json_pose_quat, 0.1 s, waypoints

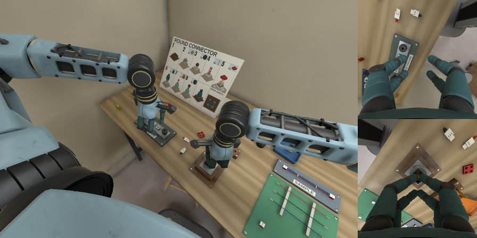R 357 17 891, -1 0 -100, 87 50 -1, 0, tips 19 -6 131, 19 10 131, -19 6 130, -19 -5 130. L 356 262 947, 0 0 -100, -99 -11 0, 40, tips 18 28 131, 19 -28 131, -19 -28 131, -19 28 131. Base. Camera 122 37 1356, 57 29 -77, 45 -89 0
{"right": {"position": [0.357, 0.017, 0.891], "rotation": [0.004, -0.502, -0.865, 0.002], "gripper": 0.000, "thumb": [0.019, -0.006, 0.131], "index": [0.019, 0.010, 0.131], "middle": [-0.019, 0.006, 0.130], "ring": [-0.019, -0.005, 0.130]}, "left": {"position": [0.356, 0.262, 0.947], "rotation": [0.001, 0.746, -0.666, -0.002], "gripper": 0.040, "thumb": [0.018, 0.028, 0.131], "index": [0.019, -0.028, 0.131], "middle": [-0.019, -0.028, 0.131], "ring": [-0.019, 0.028, 0.131]}, "base": [0.000, 0.000, 0.000]}

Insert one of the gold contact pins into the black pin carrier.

{"right": {"position": [0.357, 0.017, 0.878], "rotation": [0.001, -0.506, -0.862, 0.002], "thumb": [0.019, 0.003, 0.127], "index": [0.019, -0.004, 0.124], "middle": [-0.019, -0.004, 0.125], "ring": [-0.019, 0.004, 0.125]}, "left": {"rotation": [-0.001, 0.743, -0.669, -0.002], "gripper": 0.039}, "base": [0.000, 0.000, 0.001]}
